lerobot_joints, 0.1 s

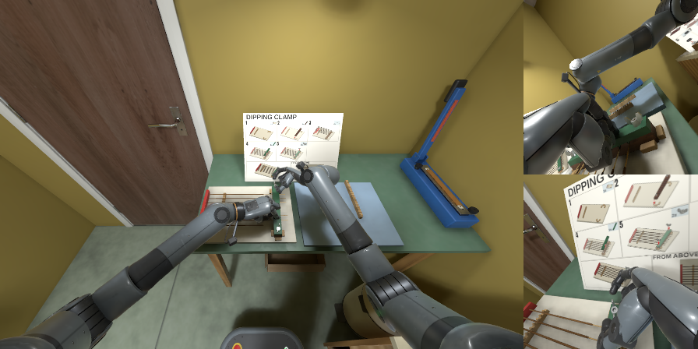R joints 22 16 -17 86 49 -58 39, 650 -54 64, -15 77 -63, 97 1 -23, 26, tips 17 17 108, 27 76 109, 6 44 73, -13 40 65. L joints 14 32 -40 106 84 -31 -54, 510 -51 51, 20 -58 -79, -26 75 -61, 0, tips 23 -44 81, 24 -50 125, 6 -44 75, -13 -40 67. Torso joints 712. Base. Head 0 46. Camera 155 0 649, 69 0 -73, 0 -100 0
{"right_j1.pos": 22.1, "right_j2.pos": 15.5, "right_j3.pos": -16.8, "right_j4.pos": 86.5, "right_j5.pos": 49.0, "right_j6.pos": -58.2, "right_j7.pos": 39.3, "right_grip.pos": 28, "right_thumb_x.pos": 17.5, "right_thumb_y.pos": 16.9, "right_thumb_z.pos": 107.8, "right_index_x.pos": 26.6, "right_index_y.pos": 76.0, "right_index_z.pos": 109.1, "right_middle_x.pos": 5.6, "right_middle_y.pos": 43.6, "right_middle_z.pos": 72.9, "right_ring_x.pos": -13.1, "right_ring_y.pos": 40.0, "right_ring_z.pos": 64.6, "left_j1.pos": 13.8, "left_j2.pos": 31.7, "left_j3.pos": -39.6, "left_j4.pos": 105.9, "left_j5.pos": 84.1, "left_j6.pos": -31.4, "left_j7.pos": -54.2, "left_grip.pos": 0, "left_thumb_x.pos": 23.2, "left_thumb_y.pos": -43.9, "left_thumb_z.pos": 80.7, "left_index_x.pos": 23.7, "left_index_y.pos": -49.7, "left_index_z.pos": 124.5, "left_middle_x.pos": 5.6, "left_middle_y.pos": -43.8, "left_middle_z.pos": 75.0, "left_ring_x.pos": -13.1, "left_ring_y.pos": -40.1, "left_ring_z.pos": 66.7, "t1.pos": 711.6, "forward.pos": 0.0, "left.pos": 0.0, "turn_left.pos": 0.0, "pan.pos": 0.0, "tilt.pos": 45.7}

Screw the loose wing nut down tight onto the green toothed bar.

{"right_j1.pos": 22.6, "right_j2.pos": 15.8, "right_j3.pos": -16.6, "right_j4.pos": 87.3, "right_j5.pos": 49.0, "right_j6.pos": -59.2, "right_j7.pos": 40.1, "right_grip.pos": 28, "right_thumb_x.pos": 17.6, "right_thumb_y.pos": 16.4, "right_thumb_z.pos": 107.8, "right_index_x.pos": 27.1, "right_index_y.pos": 76.2, "right_index_z.pos": 109.1, "right_middle_x.pos": 5.6, "right_middle_y.pos": 43.6, "right_middle_z.pos": 74.2, "right_ring_x.pos": -13.3, "right_ring_y.pos": 40.1, "right_ring_z.pos": 65.8, "left_j1.pos": 13.9, "left_j2.pos": 31.5, "left_j3.pos": -39.9, "left_j4.pos": 105.1, "left_j5.pos": 84.2, "left_j6.pos": -31.5, "left_j7.pos": -54.6, "left_grip.pos": 0, "left_thumb_x.pos": 23.5, "left_thumb_y.pos": -43.9, "left_thumb_z.pos": 80.4, "left_index_x.pos": 23.9, "left_index_y.pos": -47.0, "left_index_z.pos": 123.3, "left_middle_x.pos": 5.6, "left_middle_y.pos": -44.0, "left_middle_z.pos": 75.0, "left_ring_x.pos": -13.1, "left_ring_y.pos": -40.1, "left_ring_z.pos": 66.6, "t1.pos": 711.2, "forward.pos": 0.0, "left.pos": 0.0, "turn_left.pos": 0.0, "pan.pos": 0.1, "tilt.pos": 45.7}
